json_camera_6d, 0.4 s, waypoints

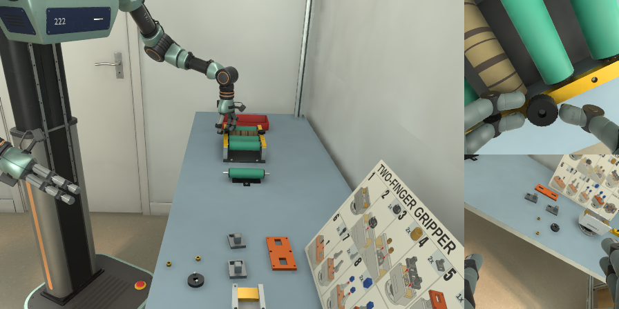R -347 79 787, 81 51 30, 36 -2 -93, 126, tips 0 -75 146, 12 74 147, -12 74 147. L -26 -92 1515, -3 91 41, -49 34 -80, 33, tips 0 26 129, 12 -24 131, -12 -24 131. Base. Camera 1406, 3 -91 -41
{"right": {"position": [-0.347, 0.079, 0.787], "rotation": [0.467, -0.861, 0.202, 0.361, -0.023, -0.932], "gripper": 0.126, "thumb": [0.000, -0.075, 0.146], "index": [0.012, 0.074, 0.147], "middle": [-0.012, 0.074, 0.147]}, "left": {"position": [-0.026, -0.092, 1.515], "rotation": [0.869, 0.227, -0.440, -0.494, 0.340, -0.800], "gripper": 0.033, "thumb": [0.000, 0.026, 0.129], "index": [0.012, -0.024, 0.131], "middle": [-0.012, -0.024, 0.131]}, "base": [0.000, 0.000, 0.000]}

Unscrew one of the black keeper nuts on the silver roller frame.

{"right": {"position": [-0.347, 0.079, 0.787], "rotation": [0.468, -0.860, 0.202, 0.361, -0.022, -0.932], "gripper": 0.126, "thumb": [0.000, -0.075, 0.146], "index": [0.012, 0.074, 0.147], "middle": [-0.012, 0.074, 0.147]}, "left": {"position": [-0.027, -0.092, 1.515], "rotation": [0.159, 0.407, -0.900, -0.987, 0.036, -0.158], "gripper": 0.033, "thumb": [0.000, 0.026, 0.129], "index": [0.012, -0.024, 0.131], "middle": [-0.012, -0.024, 0.131]}, "base": [0.000, 0.000, 0.000]}
